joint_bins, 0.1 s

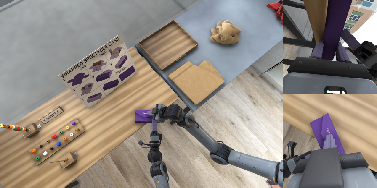R joints 41 -8 9 77 -14 -84 -9, 729 -181 885, 55 18 -82, 32 -95 0, 0. L joints 52 5 -77 52 8 17 -36, 682 -164 841, 55 -84 0, 0 0 100, 40. Torso joints 311. Base. Camera 657 20 1872, 18 -27 -95, -83 -55 0

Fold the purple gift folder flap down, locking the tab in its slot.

127 128 127 128 128 129 128 0 128 128 128 128 128 128 128 82 128 128 128 128
